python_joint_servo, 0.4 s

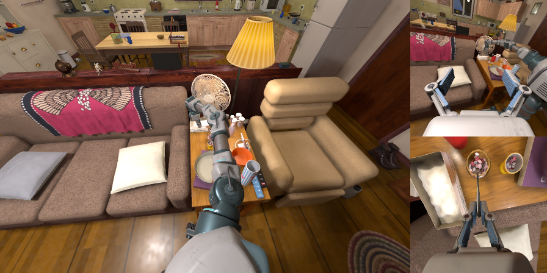R joints 104 76 -124 44 -79 83 133, 332 -777 149, -22 -5 -97, -22 97 0, 8. L joints 57 43 -8 100 -53 78 -25, 476 193 531, 6 -100 -7, -98 -7 17, 96. Torso joints 295. Base. Head -72 50. Camera 63 -76 913, 19 -61 -77, -95 -31 0
right.servo_j([1.811, 1.332, -2.167, 0.761, -1.384, 1.451, 2.320])
right.gripper.move(0.008)
left.servo_j([0.993, 0.750, -0.143, 1.748, -0.926, 1.367, -0.445])
left.gripper.move(0.096)
torso.move(0.295)
base.move(0.000, 0.000, 0.000)
head.move(-1.259, 0.874)

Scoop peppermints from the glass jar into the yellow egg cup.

right.servo_j([1.773, 1.241, -2.202, 0.740, -1.431, 1.501, 2.309])
right.gripper.move(0.000)
head.move(-1.257, 0.874)
